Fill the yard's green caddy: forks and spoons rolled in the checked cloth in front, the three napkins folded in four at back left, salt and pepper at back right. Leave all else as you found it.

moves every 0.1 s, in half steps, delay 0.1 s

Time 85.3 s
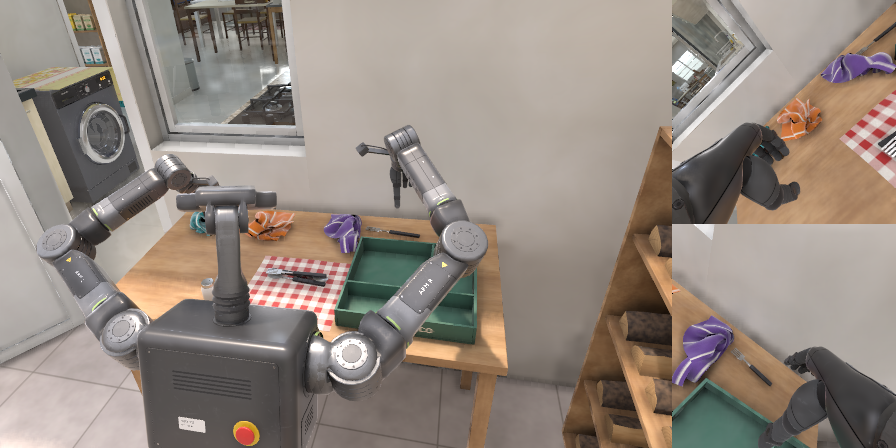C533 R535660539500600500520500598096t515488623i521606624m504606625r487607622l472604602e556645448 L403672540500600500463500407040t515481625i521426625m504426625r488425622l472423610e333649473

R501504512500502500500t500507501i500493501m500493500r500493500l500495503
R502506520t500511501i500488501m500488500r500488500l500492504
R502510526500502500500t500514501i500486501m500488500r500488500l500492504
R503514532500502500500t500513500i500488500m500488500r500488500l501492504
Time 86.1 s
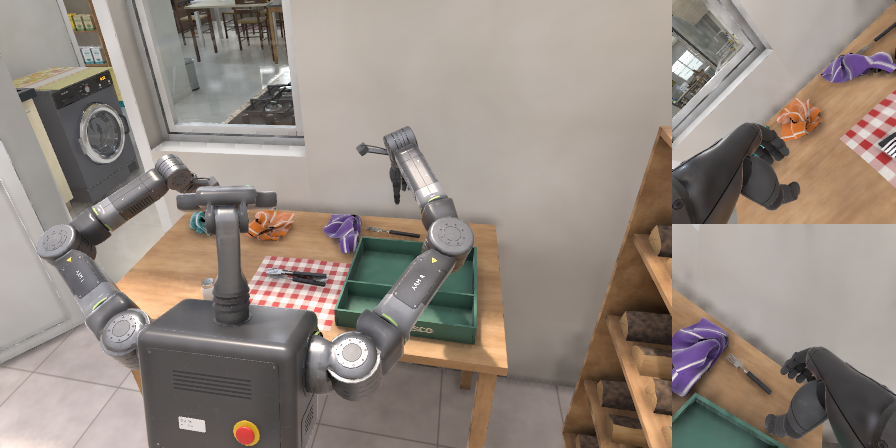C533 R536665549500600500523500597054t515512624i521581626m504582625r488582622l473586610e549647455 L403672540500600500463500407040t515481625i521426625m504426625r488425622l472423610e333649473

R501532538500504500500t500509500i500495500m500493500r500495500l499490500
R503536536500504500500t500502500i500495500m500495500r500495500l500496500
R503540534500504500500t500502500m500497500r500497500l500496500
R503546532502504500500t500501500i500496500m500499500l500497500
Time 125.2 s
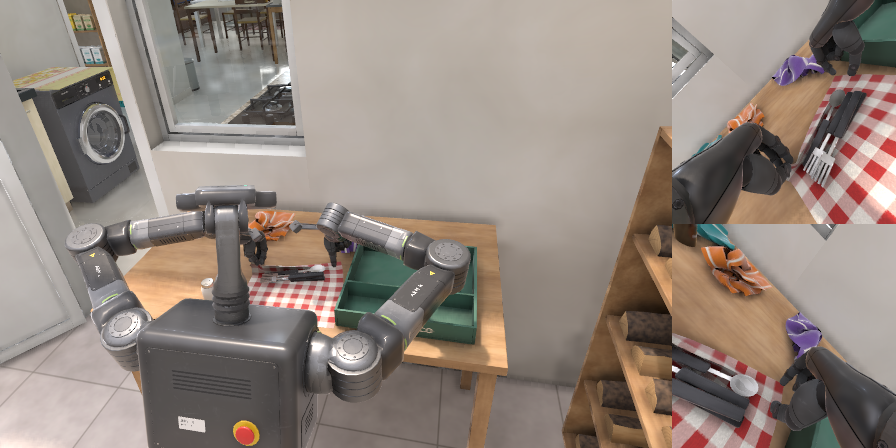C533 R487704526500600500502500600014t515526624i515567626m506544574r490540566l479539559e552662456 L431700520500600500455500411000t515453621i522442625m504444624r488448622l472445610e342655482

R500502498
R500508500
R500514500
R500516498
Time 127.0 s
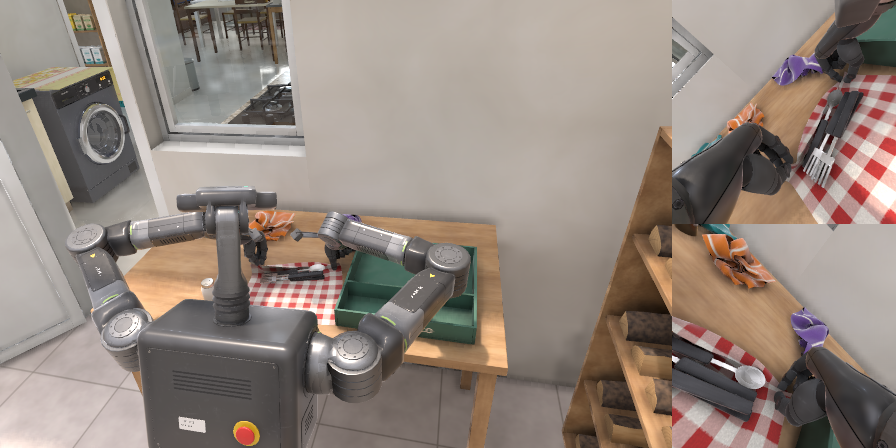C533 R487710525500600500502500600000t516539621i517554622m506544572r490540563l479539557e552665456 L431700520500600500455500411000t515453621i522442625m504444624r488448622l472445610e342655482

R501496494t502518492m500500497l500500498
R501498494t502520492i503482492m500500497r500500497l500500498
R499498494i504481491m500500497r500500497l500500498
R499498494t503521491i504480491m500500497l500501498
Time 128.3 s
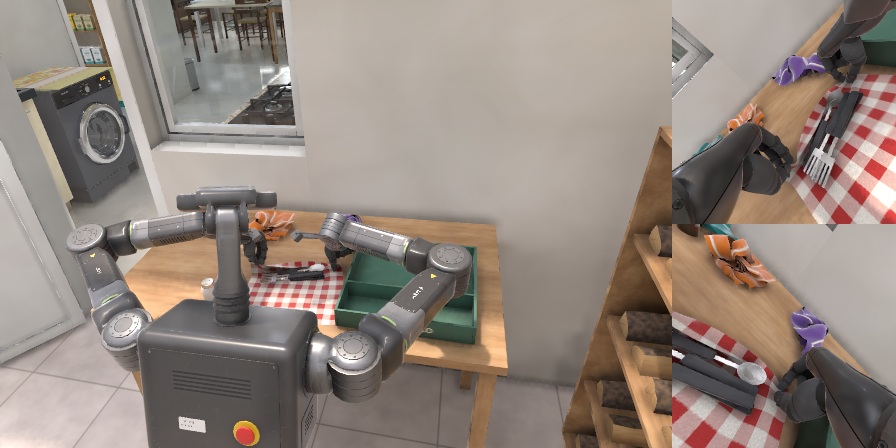C533 R487710524500600500502500600000t516540623i517554624m507545563r490542556l478541551e553664455 L431700520500600500455500411000t515453621i522442625m504444624r488448622l472445610e342655482

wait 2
R500496498
R502492496
R502488496
R501484494
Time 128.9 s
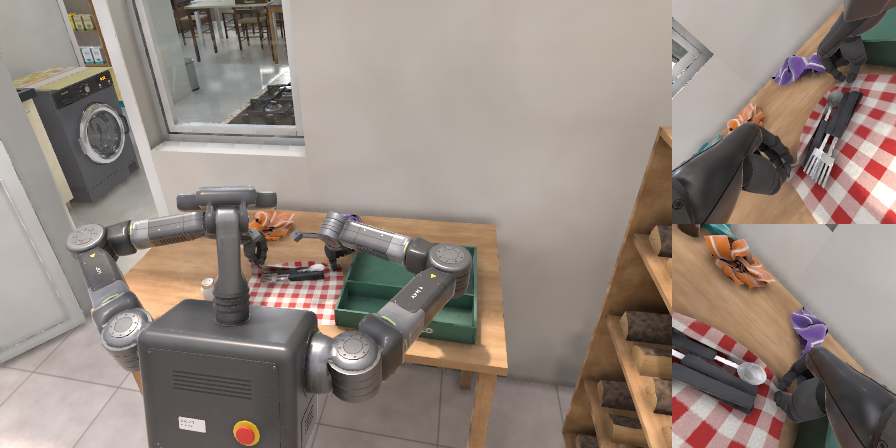C533 R487709524500600500502500600000t516540623i517554624m507545563r490543556l478541551e553664455 L431700520500600500455500411000t515453621i522442625m504444624r488448622l472445610e342655482

R499482494
R501480494
R501482494
R501482494
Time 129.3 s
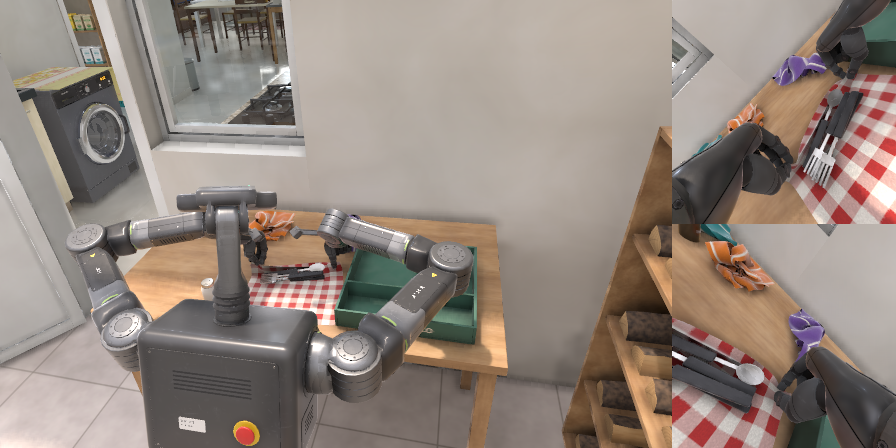C533 R487706523500600500502500600000t516540623i517554624m507545563r490543556l478541551e553663455 L431699520500600500455500411000t515453621i522442625m504444624r488448622l472445610e342655482

R501482494
R501482494
R501486494
R500488496
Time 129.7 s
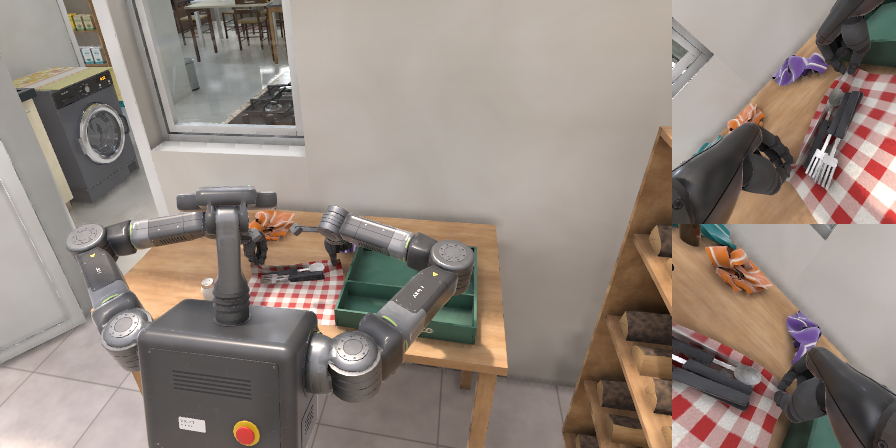C533 R487703522500600500502500600000t516540623i517554624m507545563r490543556l478541551e553662455 L431699520500600500455500411000t515453621i522442625m504444624r488448622l472445610e342655482

R500492496
hold
hold
hold
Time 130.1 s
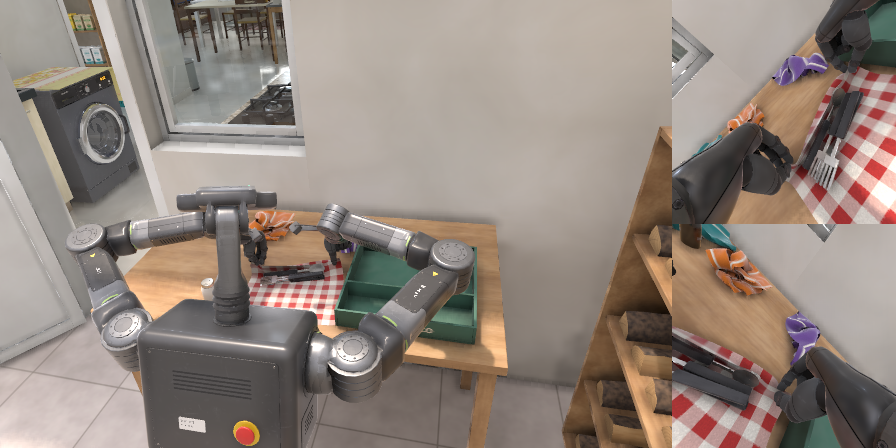C533 R487702522500600500502500600000t516540623i517554624m507545563r490543556l478541551e554661454 L431699520500600500455500411000t515453621i522442625m504444624r488448622l472445610e342655482

hold
hold
hold
hold
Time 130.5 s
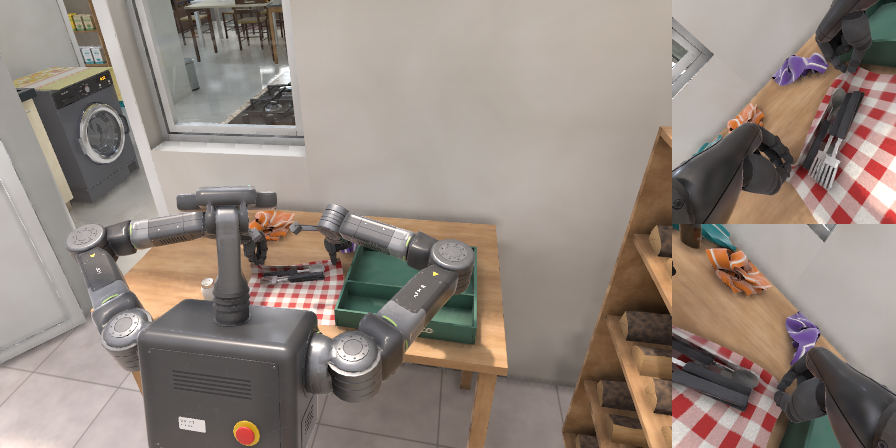C533 R487702522500600500502500600000t516540623i517554624m507545563r490543556l478541551e554661454 L431699520500600500455500411000t515453621i522442625m504444624r488448622l472445610e342655482

R500496496
R501494494 L500498496
R501492490
R501492488 L500498496
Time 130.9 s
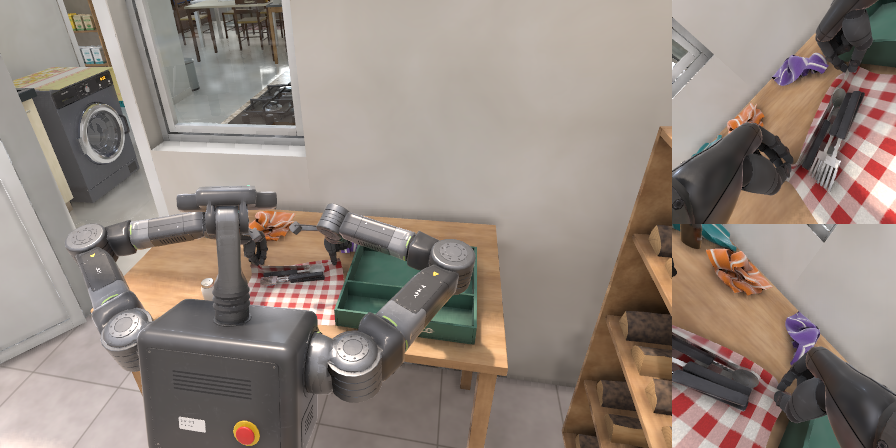C533 R487702521500600500502500600000t516540623i517554624m507545563r490543556l478541551e554661454 L431700520500600500455500411000t515453621i522442625m504444624r488448622l472445610e342655482

R499490486
R499490484 L500500496
R498492482
R500492482 L499500494
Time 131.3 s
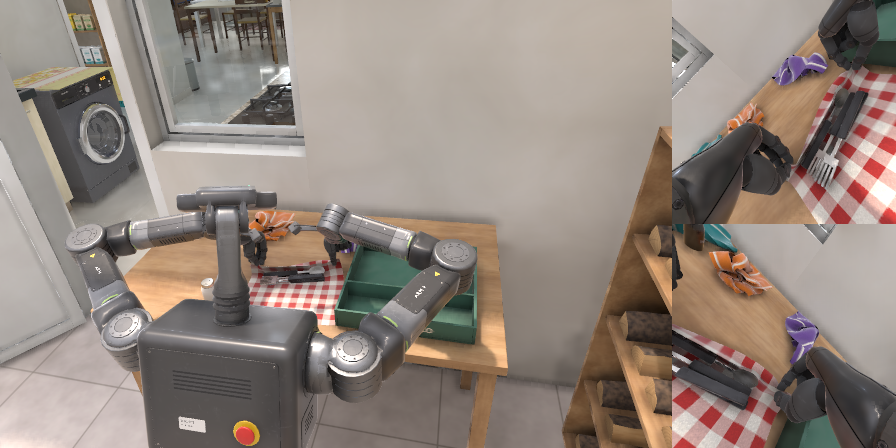C533 R487700518500600500502500600000t516540623i517554624m507545563r490543556l478541551e555660453 L431700519500600500455500411000t515453621i522442625m504444624r488448622l472445610e342656482

R500492480
R500492480 L499498494
R498494478
R498494478 L499498494
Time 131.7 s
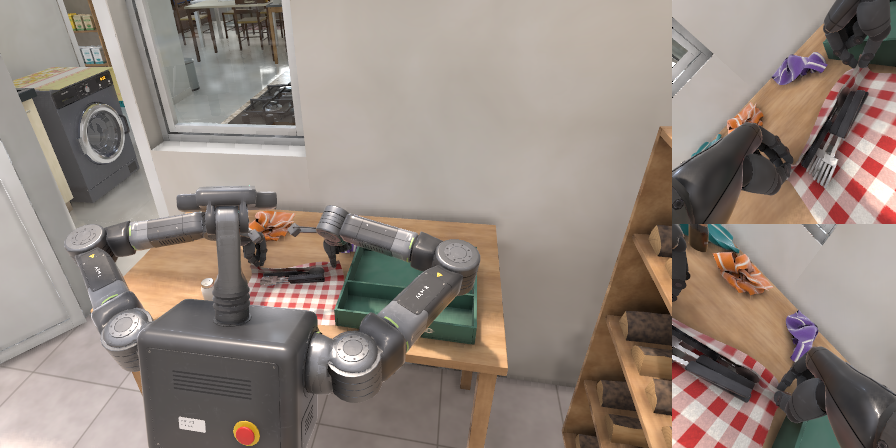C533 R487699515500600500503500600000t516540623i517554624m507545563r490543556l478541551e556660452 L431700519500600500455500411000t515453621i522442625m504444624r488448622l472445610e342656482

R496496478
R498496478e505494494 L499500494
R498498478
R498496480
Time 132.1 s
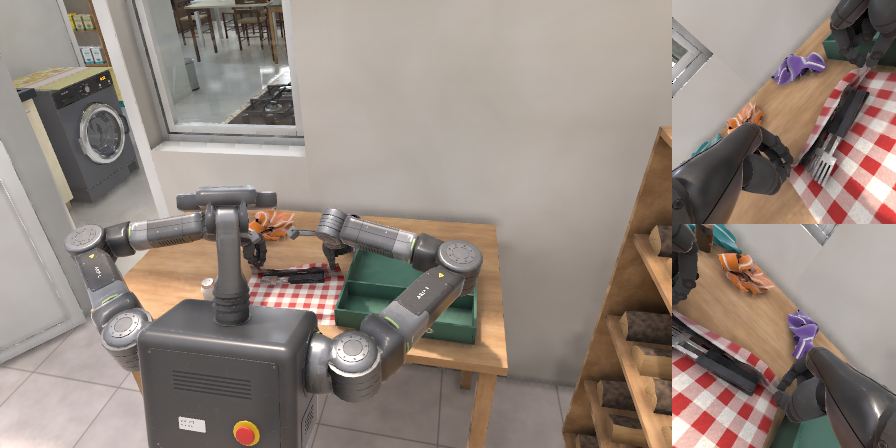C533 R486699511500600500502500600000t516540623i517554624m507545563r490543556l478541551e557659451 L431700518500600500455500411000t515453621i522442625m504444624r488448622l472445610e342656481

R496498480 L500498496
R496498482 L500498496
R499500484 L500498496
R499498486 L500498496
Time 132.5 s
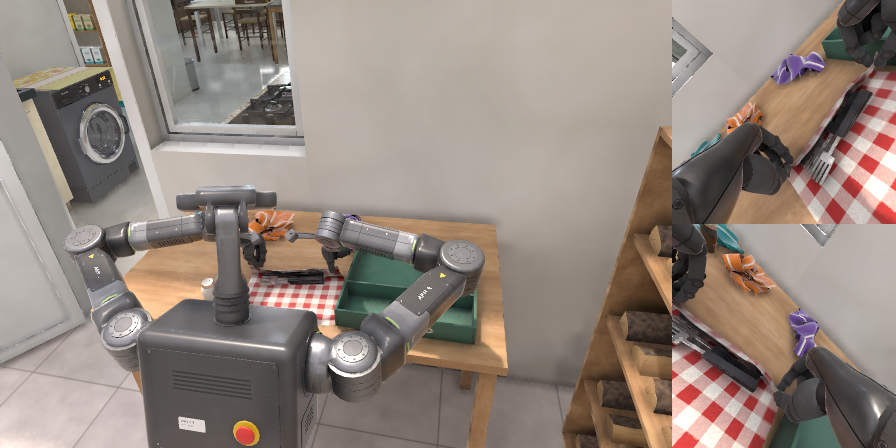C533 R486699508500600500502500600000t516540623i517554624m507545563r490543556l478541551e558659450 L431700518500600500455500411000t515453621i522442625m504444624r488448622l472445610e341656481

R499498488
R497498488 L500500496
hold
hold
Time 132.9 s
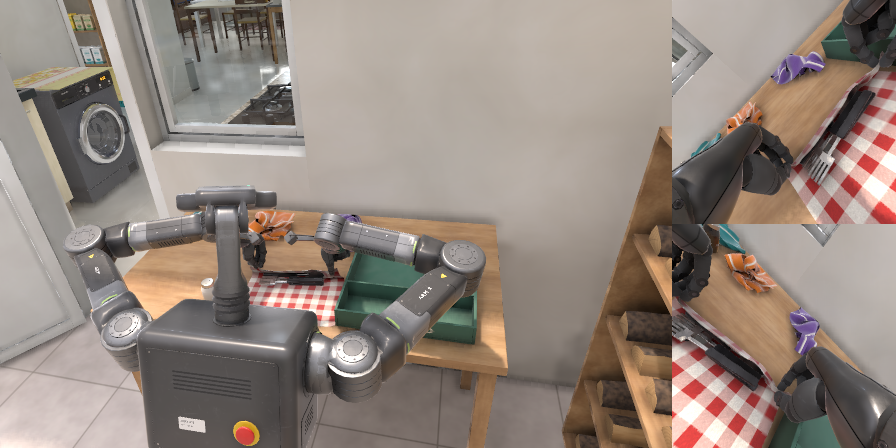C533 R485699506500600500502500600000t516540623i517554624m507545563r490543556l478541551e558659450 L431701517500600500455500411000t515453621i522442625m504444624r488448622l472445610e341656481

hold
hold
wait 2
R500498496 L500496496
R499500494 L499498492
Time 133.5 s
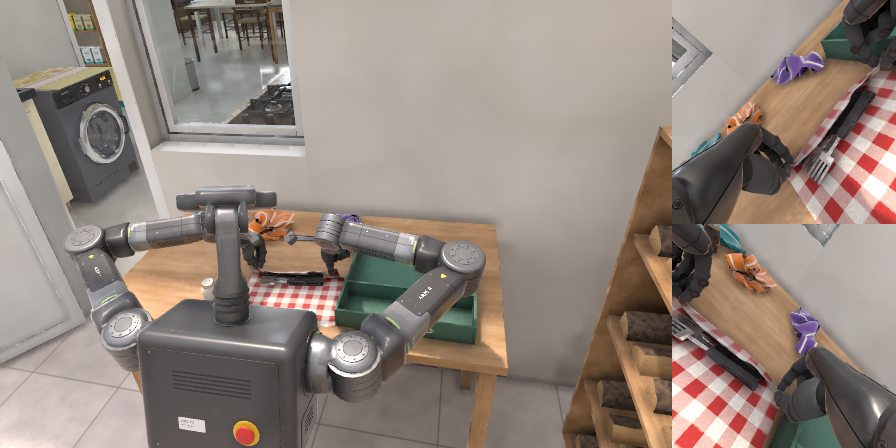C533 R485699506500600500502500600000t516540623i517554624m507545563r490543556l478541551e558659450 L431701517500600500455500411000t515453621i522442625m504444624r488448622l472445610e341656481

R499500490 L499498488
R499500488 L497500486
R499500488 L497500486
R499502486 L497500484
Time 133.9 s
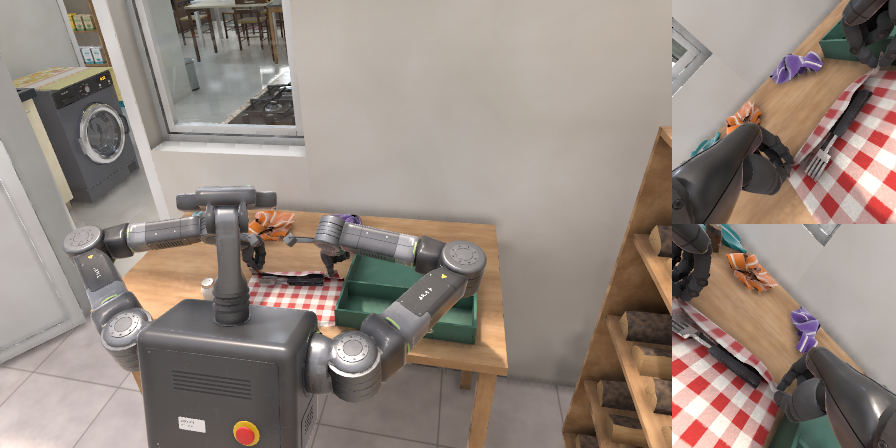C533 R485700504500600500502500600000t516540623i517554624m507545563r490543556l478541551e558659450 L430701515500600500455500411000t515453621i522442625m504444624r488448622l472445610e340656481

R497504486 L496500482
R497504484 L496502480e498496496
R497504484 L496502480
R499504484 L496504480
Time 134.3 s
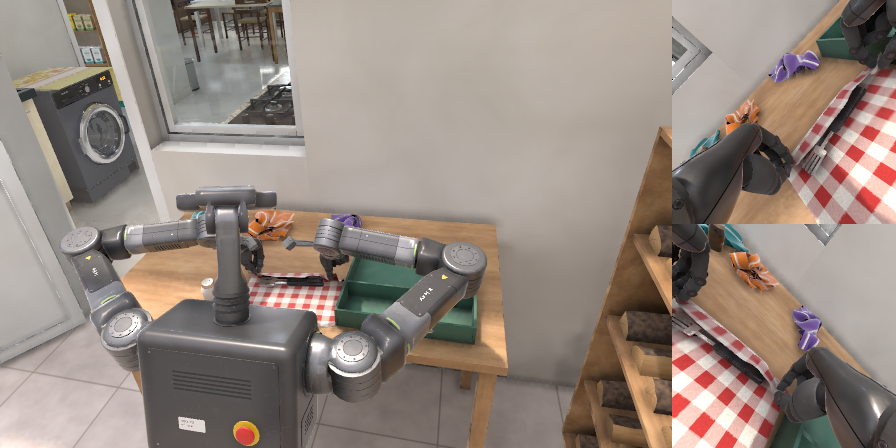C533 R485701502500600500502500600000t516540623i517554624m507545563r490543556l478541551e558660450 L430702512500600500455500411000t515453621i522442625m504444624r488448622l472445610e340656480

R499506484 L496504480
R499506484 L496506480
R497508486 L496506480
R497508486 L496506480
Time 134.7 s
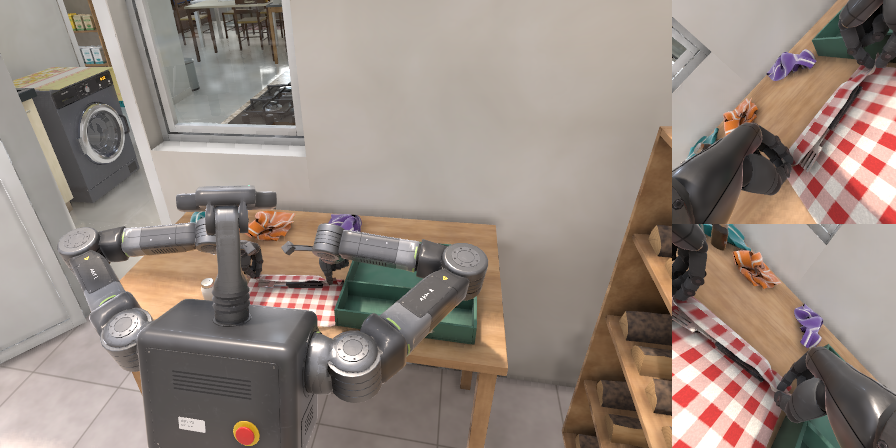C533 R484702499500600500502500600000t516540623i517554624m507545563r490543556l478541551e559660449 L429703509500600500455500411000t515453621i522442625m504444624r488448622l472445610e339656479

R497510486 L496508480
R497510486 L496508482
R499508490 L497508484
R499508490 L497506486
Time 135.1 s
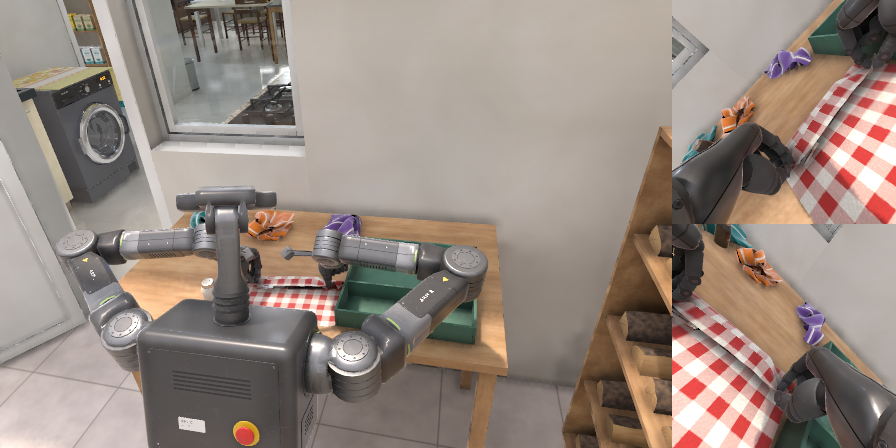C533 R484705497500600500502500600000t516540623i517554624m507545563r490543556l478541551e559662449 L428705505500600500455500411000t515453621i522442625m504444624r488448622l472445610e337657479

R499508492 L497506488
R499508492e500498500 L499508488
R499504494 L499506490
R499502494 L499506492
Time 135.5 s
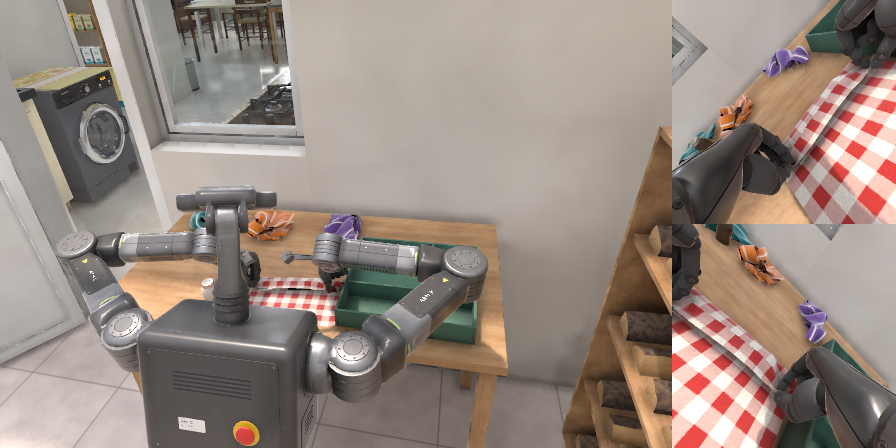C533 R484706496500600500502500600000t516540623i517554624m507545563r490543556l478541551e559662449 L428706504500600500455500411000t515453621i522442625m504444624r488448622l472445610e337658478

hold
R500500498
hold
hold
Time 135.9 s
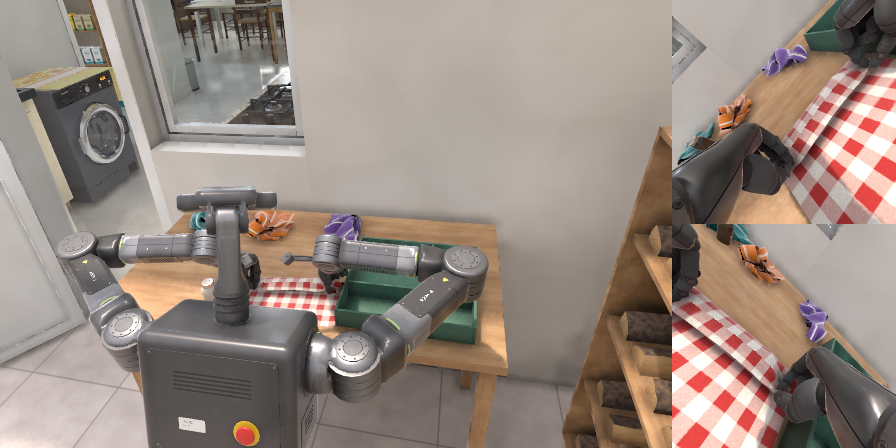C533 R483707496500600500502500600000t516540623i517554624m507545563r490543556l478541551e559662449 L428707503500600500455500411000t515453621i522442625m504444624r488448622l472445610e337658478

hold
R500502498 L498500498
R500504496 L498502500
R500506496 L498504500
R500504496 L498506500
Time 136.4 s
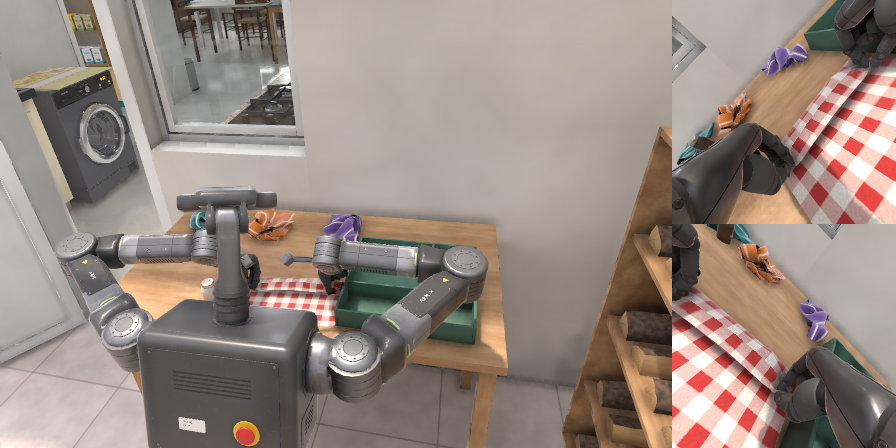C533 R483708496500600500502500600000t516540623i517554624m507545563r490543556l478541551e559662449 L427708503500600500455500411000t515453621i522442625m504444624r488448622l472445610e337659478

Rt502516493i503484493m500500502r500499502l500500501 Lt502491496i498510496m500501499r500497500l500497500
Rt500500499i500500499m500498506r500497506l500499503 Lt500507501i498500499m500495501r500492500l500495500
Rt499489501i498510501m500499508r500497508l501498507 Lt500518503i499493500m500491501r500491500l500490500
Rt499488502i498513502r500498507 Lt500520504i499492501m500491502r500492500l501493499
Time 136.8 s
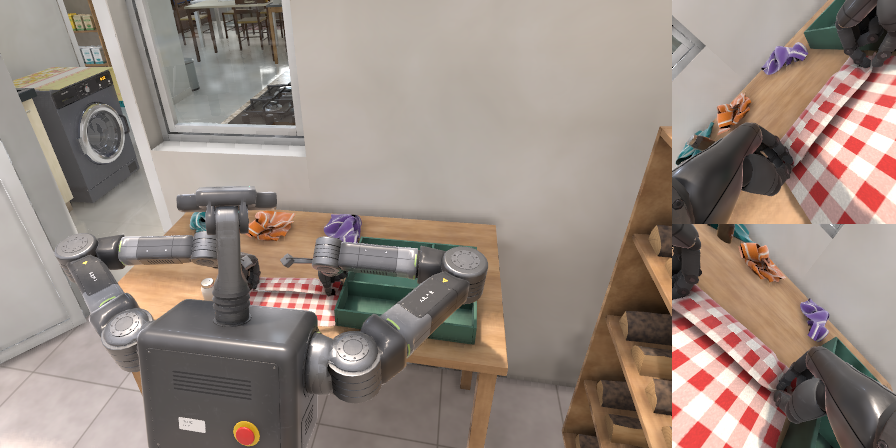C533 R483708495500600500502500600000t516538622i517555623m507543568r490541561l478540554e559663449 L427708503500600500455500411003t515459622i521441624m504440624r488441622l472440610e336659478

Rt499488502i498512502m500500503 Li500493501r500493500l501493500
Rt500495501i499505501m500500502r500500502l500500502 Lt500506501l500495500
Rt500499500i499500500m500500502l500500502 Lt500501500
Ri500499500m500500502r500500501l500499503
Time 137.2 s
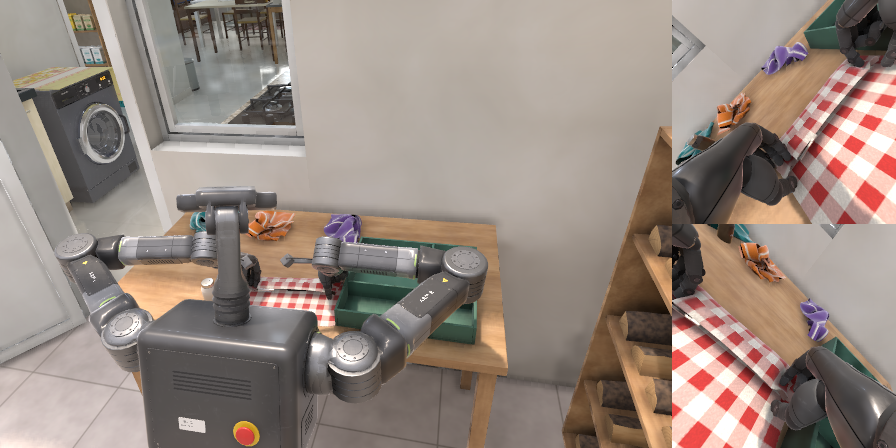C533 R483708495500600500502500600012t515528624i515566625m507544572r490540565l479539559e559663449 L427708503500600500455500411023t515472624i521435625m504434626r488434622l473432609e336659478

Rm500500502
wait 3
Rl500501499
hold
hold
R500490498t500497500i500503500 L500488498t500502500i500497500m500497500r500497500l500497500
R500480498l501500500 L500480496e500486498
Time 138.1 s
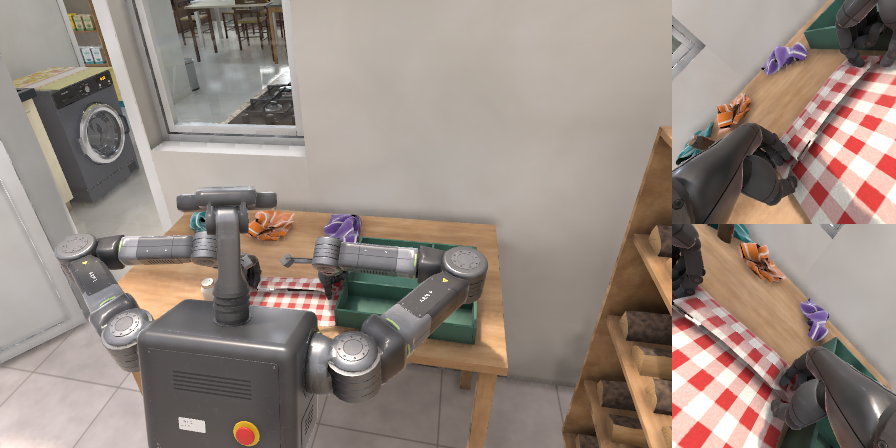C533 R483708495500600500502500600012t515528624i515566626m507544574r490540566l479539560e559662449 L427708503500600500455499411023t515473624i521434625m504434626r488434622l473431609e336659478

R500468496 L500468496t500502500e498480496
R499462494 L501462494
R497456492 L501456492
R495454490 L503454490
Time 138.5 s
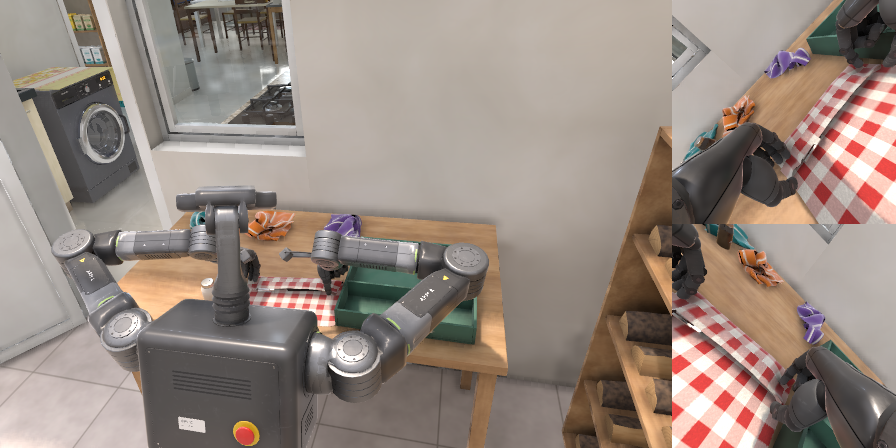C533 R483701495500600500502500600016t515525624i515568626m507544574r490540566l479539560e559659449 L427702503500600500455500411027t515474624i521432625m504431626r488431622l472429609e336655477

R495452488 L501452492
R495452488 L503450492
R495454488 L503454490
R495458490 L503458490
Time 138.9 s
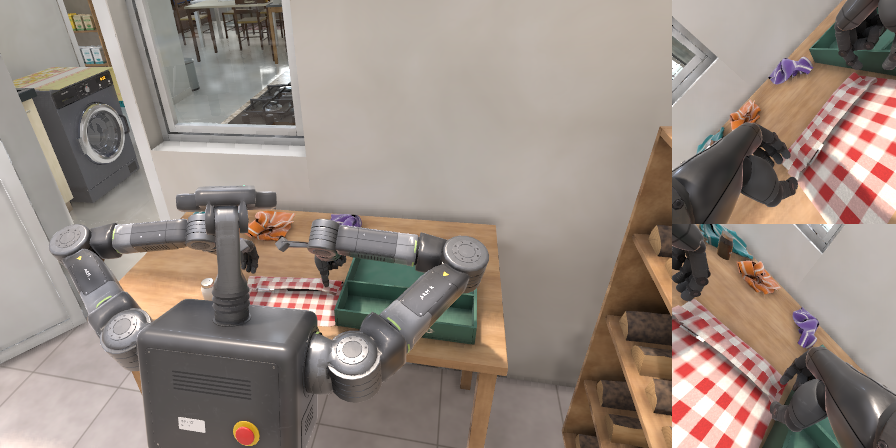C533 R482694493500600500502500600016t515525624i515568626m507544574r490540566l479539560e558655449 L428694501500600500455500411028t515474624i521432625m504431626r488431622l472429609e337652477

R495464490 L503466492
R497472492 L501472492
R498484494 L501482494
hold
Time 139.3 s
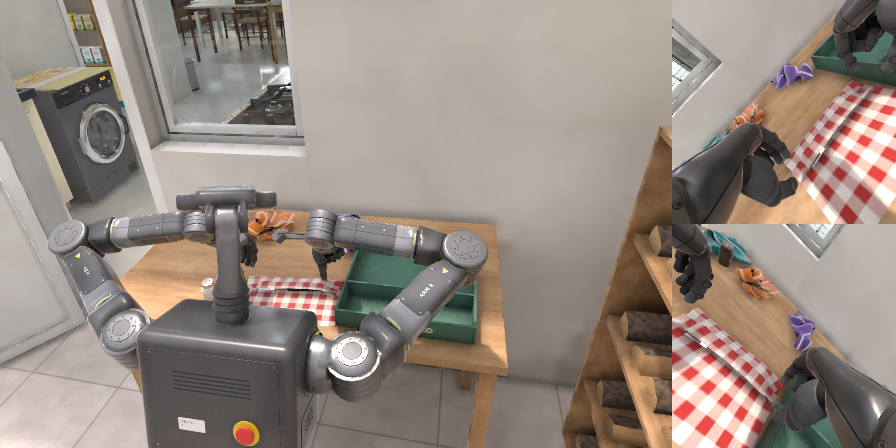C533 R481687492500600500502500600016t515525624i515568626m507544574r490540566l479539560e557651449 L428688500500600500455500411028t515474624i521432625m504431626r488431622l472429609e338649477

hold
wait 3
Lt500504501i500495501m500504497r500501500
Lt500516502i498482502m501517486r500512493l501506498
Lt500526501i496474501m502525467r502526476l505523488
